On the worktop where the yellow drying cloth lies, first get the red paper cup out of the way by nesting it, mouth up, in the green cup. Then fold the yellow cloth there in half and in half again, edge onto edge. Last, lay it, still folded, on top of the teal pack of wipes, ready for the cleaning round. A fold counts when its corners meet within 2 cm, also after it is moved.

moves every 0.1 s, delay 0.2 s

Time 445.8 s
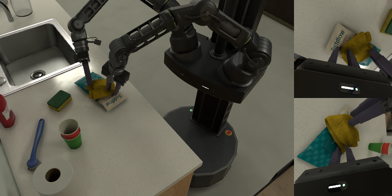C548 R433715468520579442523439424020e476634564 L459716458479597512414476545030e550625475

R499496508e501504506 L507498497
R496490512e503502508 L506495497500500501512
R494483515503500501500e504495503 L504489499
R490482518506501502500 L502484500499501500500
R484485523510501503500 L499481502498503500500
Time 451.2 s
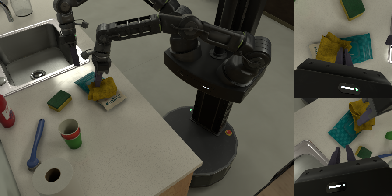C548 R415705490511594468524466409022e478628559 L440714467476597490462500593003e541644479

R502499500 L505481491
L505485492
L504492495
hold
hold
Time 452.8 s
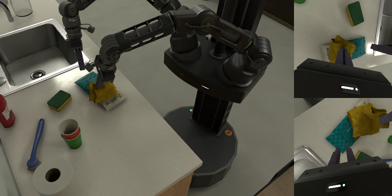C548 R423706485508596475525473407022e481622556 L446701452466592521465467588003e550626462

R515501491504500502500
R513500493503500501500
R508500496
hold
hold
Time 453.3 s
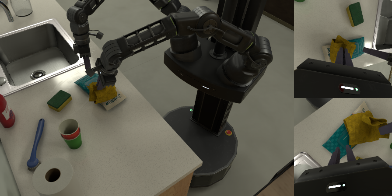C548 R431708480505598483525482405022e483618552 L447701450465590525465463586003e550626459

hold
R503501495501500501514 L501499500501500500500
R505504488502500501500
R506506483503500501500 L502499500
R506508482503500501500
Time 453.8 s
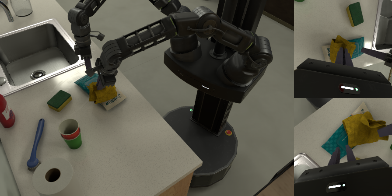C548 R432708478504599484525483405022e483618552 L447701450466590526465462586003e550626459

R506510485502500501500
R505512491
R503512496
R502511499500500500500
R501508499
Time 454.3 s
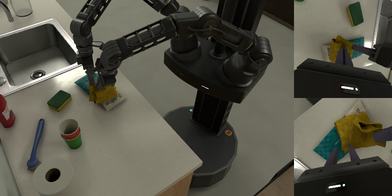C548 R435714470503599488526487404036e478621546 L447701450466590526465462586003e550626458

R501505500500500500493
R501502500
R502501499500500500486
R502501498
R502500497
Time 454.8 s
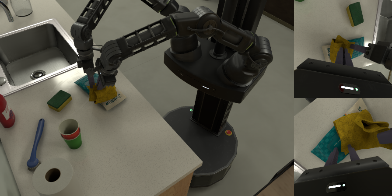C548 R435718470503599488526488404032e477623545 L447701450466590526465462586003e550626458

R502500496
R502500497
R502500498
hold
hold
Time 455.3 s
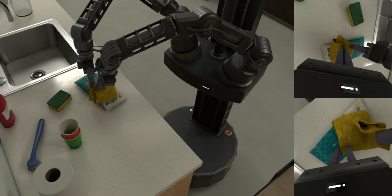C548 R435718469504599488526488404022e476623544 L447701450466590526465462586003e550626458

R502499499504500502500
R502499499507500502490
R502499499507500502500
R501500499505500502490
R502500498503500501500
R502500497501500500493
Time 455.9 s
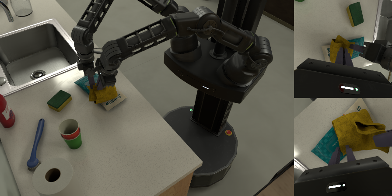C548 R435718468501600497526497403018e476623541 L447701450466590526465462586003e550626458

R502500496500500500494
R502500497
R502500498500500500495
hold
hold
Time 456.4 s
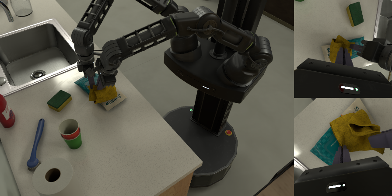C548 R436717466501600498526498403003e475624538 L447701450466590526465462586003e550626458

R502496500497500500500e499502506
R502490499494499499500
R502484498492498498500
R502479496491499498500
R501477495491499498500
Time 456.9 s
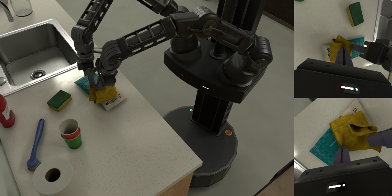C548 R436715466502600492527492404002e475624541 L447701450466590526465462586003e550626458

R501478494492499498500
R501481494493499499500
R502485495495499499500
R502491498497499499500
hold
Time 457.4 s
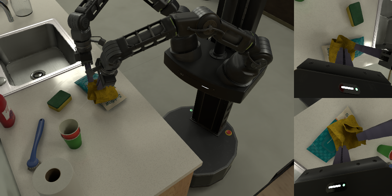C548 R436704463505597478528478407002e479621546 L447701450466590526465462586003e550626458

hold
hold
hold
hold
R501499500
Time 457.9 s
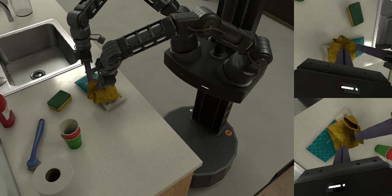C548 R436703462507597477528476407002e479620547 L447701450466590526465462586003e550626458

R499502500
R497507501
R495510502
R495512501501501501500
R497512500503501501500
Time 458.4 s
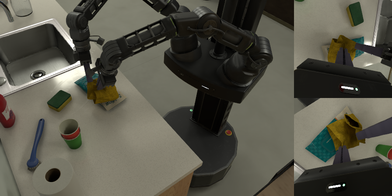C548 R435705463507597477528476407002e478621547 L447701450466590526465462586003e550626458

R500512500504501501500
R502511500505502502500
R502510500506502502500
R502508499505501501500
R502506499504501501500
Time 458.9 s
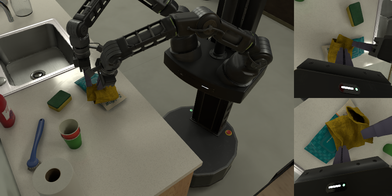C548 R433712463504599483526483405002e476624544 L447701450466590526465462586003e550626458

hold
R502500500
hold
hold
R500501500500500500514
R500503499500500500530
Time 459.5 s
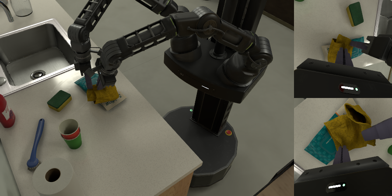C548 R433715462503599488525488404002e475625540 L447701450466590526465462586003e550626458

R500502501
R500500504500500500528
R500499506
R500498507
R500496507
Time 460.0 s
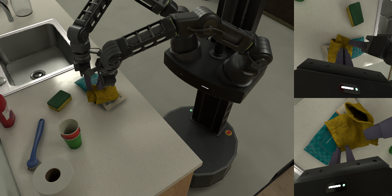C548 R433716463503599488525488404023e474626541 L447701450466590526465462586003e550626458

R500495507
R500494506498499500500
R500492506495498499500
R499488507493498499500
R499486509493498499500
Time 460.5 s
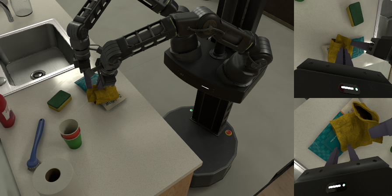C548 R432715466503599487526487404034e476624543 L447701450466590526465462586003e550626458

R499486513495499499500
R498487516497499499500
R498488516
R499490514
R501494508
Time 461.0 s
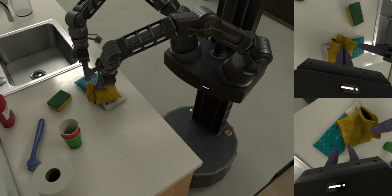C548 R430708473506597477528476407034e480621551 L447701450466590526465462586003e550626458

hold
R501499500
hold
R501499500500501500488 L501499501
R500499502500504499500 L500500503498500500500
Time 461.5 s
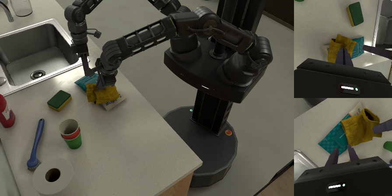C548 R429706476506597477528476407034e482619553 L447701450466590526465462586003e550626458

R498499504500509497500 L498502506495500499500
R495498507499513496500e498504503 L495503509493500498500
R494498508499516495500e498504504 L494504511491500498500
R494499508500517494500 L494505511490500498500
R494499508500518495500 L494505511491500498500
